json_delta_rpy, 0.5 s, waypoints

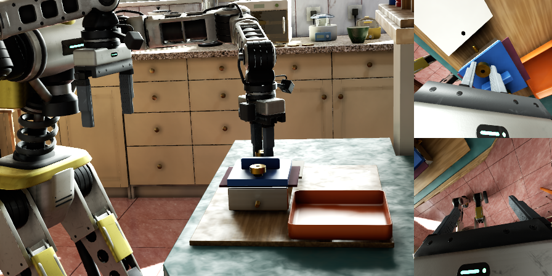R 338 -220 243, 0 0 -100, 0 -100 0, 110. L 496 101 99, 0 0 -100, 84 -54 0, 30. Base. Camera 1087 -1208 469, -47 85 -22, 88 47 -6

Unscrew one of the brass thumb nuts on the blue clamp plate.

{"right": {"position": {"x": 0.1, "y": -0.2, "z": 0.0}}, "left": {"position": {"x": 0.2, "y": -1.0, "z": 0.1}, "rotation": {"roll": -0.1, "pitch": -0.1, "yaw": 63.6}, "grip": 0.19}, "base": {"forward": 0.1, "left": 0.0, "turn_left": 0.0}}
